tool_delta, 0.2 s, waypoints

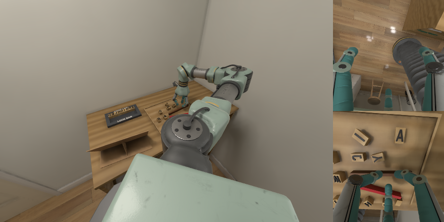R 105 506 617, 0 100 0, 100 0 7, 32, tips 0 -24 147, 21 12 147, -21 12 147. L -429 327 -130, 0 100 0, 27 0 96, 142, tips 0 82 147, 71 -41 147, -71 -41 147. Base. Head -74 43. Camera 1416, 0 68 73, 100 0 0

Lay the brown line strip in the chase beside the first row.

R500500508500500500501t500500501i500501501m500500500 L500500500500500500500 B500500500
